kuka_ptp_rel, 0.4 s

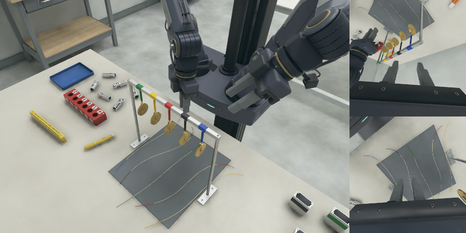R joints -41 35 7 102 -23 55 89, 361 72 1051, 8 6 -100, 46 88 9, 20. L joints 37 -4 21 93 22 73 -72, 429 275 1254, 39 -52 -76, 76 65 -5, 42. Torso joints 576. Base. Camera 845 476 1654, -51 -47 -72, -68 73 0

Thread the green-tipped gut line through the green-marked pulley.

R: PTP_REL {A1 -1.04, A2 6.85, A3 0.53, A4 -0.86, A5 -2.75, A6 -3.10, A7 -3.54}
L: PTP_REL {A1 -11.63, A2 16.69, A3 13.56, A4 -13.78, A5 -24.39, A6 2.27, A7 -1.72}
